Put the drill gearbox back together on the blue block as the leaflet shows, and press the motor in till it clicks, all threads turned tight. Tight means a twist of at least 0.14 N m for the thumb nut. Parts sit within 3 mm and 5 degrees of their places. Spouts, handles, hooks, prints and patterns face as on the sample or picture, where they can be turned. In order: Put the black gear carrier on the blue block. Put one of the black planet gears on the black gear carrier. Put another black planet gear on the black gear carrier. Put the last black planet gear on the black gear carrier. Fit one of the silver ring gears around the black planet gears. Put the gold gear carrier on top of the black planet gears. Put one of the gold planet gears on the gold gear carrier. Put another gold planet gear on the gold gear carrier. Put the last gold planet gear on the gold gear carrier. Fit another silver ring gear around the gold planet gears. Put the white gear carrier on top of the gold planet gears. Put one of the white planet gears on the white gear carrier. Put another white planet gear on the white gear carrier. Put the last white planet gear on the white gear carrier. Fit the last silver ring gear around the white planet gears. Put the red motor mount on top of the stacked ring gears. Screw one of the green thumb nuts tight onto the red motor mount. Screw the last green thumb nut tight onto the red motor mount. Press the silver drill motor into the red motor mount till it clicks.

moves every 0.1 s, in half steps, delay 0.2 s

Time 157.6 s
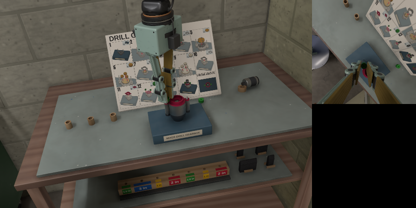C534 R498619439500600500567500574021e465436383

R500500500500580502500
R500500500500580502500
R500500500500582500500
R500500500500582500500
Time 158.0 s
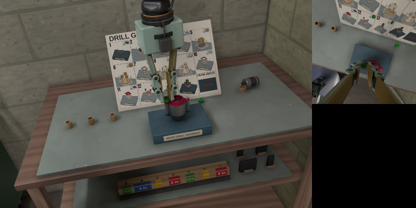C534 R498619439500600500597500523021e465436383

R500500500500580502500
R500500500500580502500
R500500500500580500500
R500500500500580500500
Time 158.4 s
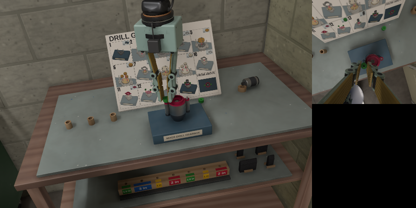C534 R498619439500600500593500463021e465436383

R500500500500582500500
R500500500500582500500
R498500500500580500500
R500500500502580500500
